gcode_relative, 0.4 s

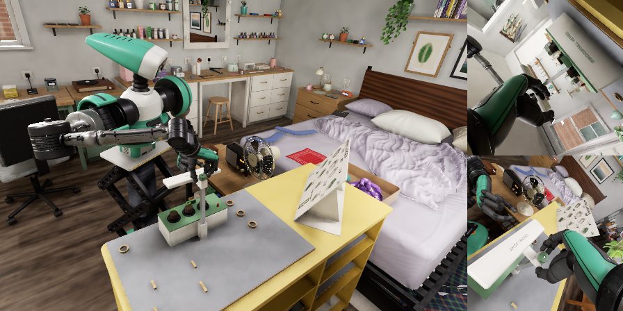R 476 -191 1089, 0 1 -100, 20 98 0, 36, tips 15 21 124, 24 72 125, 7 72 125, -10 40 66, -22 40 59. L 362 -37 996, 100 -4 0, 4 100 0, 30, tips 15 -24 124, 23 -70 125, 6 -70 126, -10 -40 66, -21 -39 60. Base. Camera 901 -813 1583, -39 78 -48, 88 47 6

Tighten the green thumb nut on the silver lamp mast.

T1 G91 G1 X1.5 Y1.7 Z0.0 A0.4 B-0.6 C42.1 S32.8
T1 M100 (thumb) -0.2 3.0 0.0
T1 M100 (index) 0.0 -3.0 0.0
T1 M100 (middle) 0.0 -3.0 0.0
T2 G91 G1 X0.0 Y0.0 Z0.0 A0.0 B0.0 C0.0 S30.3
